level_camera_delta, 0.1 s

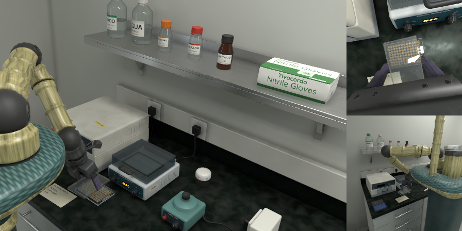R -261 822 1030, 18 95 25, 83 -1 -56, 86. Camera 1796, 3 46 89, 100 -6 0

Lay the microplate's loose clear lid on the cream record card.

R460489496500481500495
